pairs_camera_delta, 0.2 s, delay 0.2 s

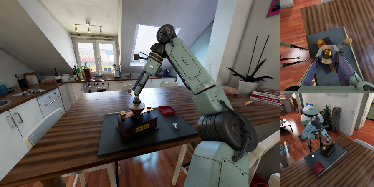R -13 -18 440, -49 83 28, 1 -32 95, 25. Base. Head 13 19. Camera 352, 0 -95 -33

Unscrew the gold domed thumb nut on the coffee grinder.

position x=-1 y=+0 z=-1 rotation rx=+0.2 ry=+22.1 rz=+7.1 grip=+12 | base forward=+0 left=+0 turn_left=+0.0
